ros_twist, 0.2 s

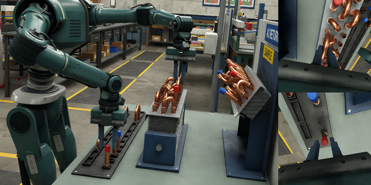R 338 -314 80, 1 0 -100, 100 0 1, 31. L 537 -23 270, 0 0 -100, -100 0 0, 15. Base. Camera 626 -1542 536, -15 97 -21, 98 17 6

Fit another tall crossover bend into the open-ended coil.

right_twist: {linear: {x: 0.001, y: 0.000, z: -0.038}, angular: {x: 0.00, y: 0.00, z: 0.00}}
right_gripper: {position: 0.025}
left_twist: {linear: {x: 0.001, y: 0.001, z: -0.045}, angular: {x: 0.00, y: 0.00, z: 0.00}}
left_gripper: {position: 0.000}
cmd_vel: {linear: {x: 0.000, y: 0.000}, angular: {z: 0.00}}
